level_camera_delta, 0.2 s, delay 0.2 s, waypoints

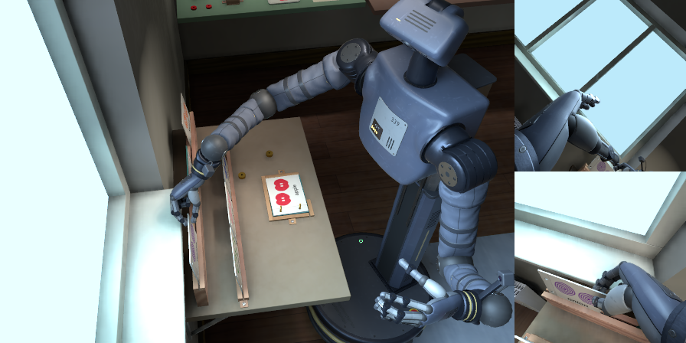R -213 1099 782, 12 88 -46, -99 7 -13, 6, tips 15 37 125, 24 58 125, 7 58 126, -10 40 66, -21 39 60. L 262 869 462, -81 -13 58, 54 26 80, 96, tips 15 12 123, 21 -106 124, 4 -106 125, -13 -107 122, -28 -104 102. Camera 1313, -1 75 66, 100 2 0

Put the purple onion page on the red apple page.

R506502501498500508494t500506498i500495500m499496499r500500500l500500500 L499499500500500500500
